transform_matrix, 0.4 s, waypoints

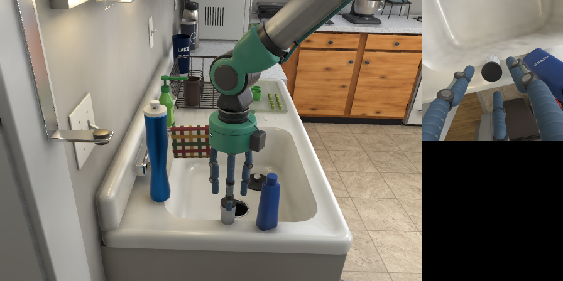R 369 649 80, 0 0 -100, 47 -88 0, 62. Camera -322 686 603, 88 1 -48, 2 -100 2
matrix: 0.884 0.467 -0.002 0.369 0.467 -0.884 -0.003 0.649 -0.003 0.002 -1.000 0.080; gripper: 0.062

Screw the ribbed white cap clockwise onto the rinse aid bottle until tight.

matrix: 0.884 0.467 -0.001 0.369 0.467 -0.884 -0.002 0.650 -0.002 0.001 -1.000 0.053
